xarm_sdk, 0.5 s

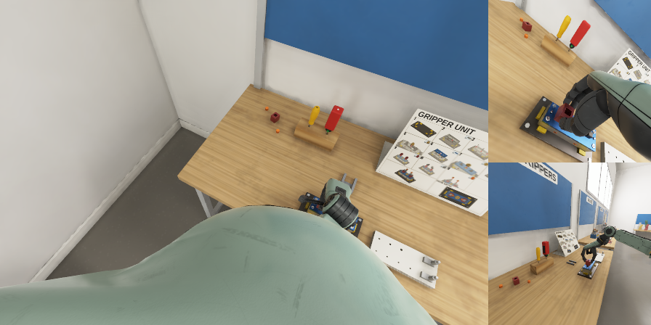R 480 -195 110, 1 -1 -100, 96 -28 1, 30, tips 20 29 149, 31 78 150, 9 78 149, -13 52 68. Base. Camera 95 16 942, 49 12 -86, 24 -97 0
arm.set_servo_cartesian([479.8, -195.3, 110.4, 179.5, 0.2, 73.9])
arm.set_gripper_position(219)
arm.move_thumb(20.0, 29.3, 148.6)
arm.move_index(30.8, 77.9, 150.3)
arm.move_middle(8.9, 78.5, 149.4)
arm.move_ring(-13.3, 52.2, 67.6)
base.move(0.0, 0.0, 0.0)

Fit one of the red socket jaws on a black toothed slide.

arm.set_servo_cartesian([484.1, -198.0, 105.7, 180.3, 0.6, 74.8])
arm.set_gripper_position(112)
arm.move_thumb(23.9, 61.6, 138.5)
arm.move_index(28.5, 60.9, 145.1)
arm.move_middle(7.8, 64.6, 144.2)
arm.move_ring(-13.3, 52.3, 67.6)
base.move(-0.1, 0.0, 0.0)
